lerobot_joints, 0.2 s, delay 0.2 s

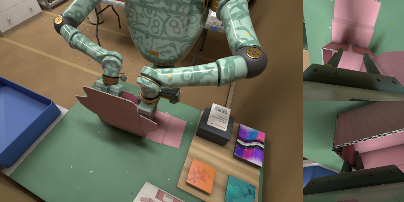R joints 68 27 -93 106 55 -92 113, 495 -77 859, 55 3 -83, -4 100 1, 11. L joints 84 31 -95 97 105 -95 8, 476 128 901, 3 0 -100, 100 3 3, 63. Torso joints 347. Base. Camera 779 269 1474, -53 -23 -81, -42 91 1
{"right_j1.pos": 68.1, "right_j2.pos": 27.3, "right_j3.pos": -93.3, "right_j4.pos": 105.9, "right_j5.pos": 54.7, "right_j6.pos": -91.8, "right_j7.pos": 113.0, "right_grip.pos": 10, "left_j1.pos": 84.3, "left_j2.pos": 31.1, "left_j3.pos": -95.4, "left_j4.pos": 96.9, "left_j5.pos": 104.9, "left_j6.pos": -94.8, "left_j7.pos": 7.8, "left_grip.pos": 58, "t1.pos": 347.0, "forward.pos": 0.0, "left.pos": 0.0, "turn_left.pos": 0.0}

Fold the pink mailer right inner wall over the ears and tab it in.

{"right_j1.pos": 66.8, "right_j2.pos": 26.5, "right_j3.pos": -93.9, "right_j4.pos": 103.5, "right_j5.pos": 53.2, "right_j6.pos": -90.2, "right_j7.pos": 112.7, "right_grip.pos": 9, "left_j1.pos": 83.1, "left_j2.pos": 30.8, "left_j3.pos": -95.7, "left_j4.pos": 95.9, "left_j5.pos": 104.2, "left_j6.pos": -94.0, "left_j7.pos": 6.9, "left_grip.pos": 59, "t1.pos": 345.8, "forward.pos": 0.0, "left.pos": 0.0, "turn_left.pos": 0.0}
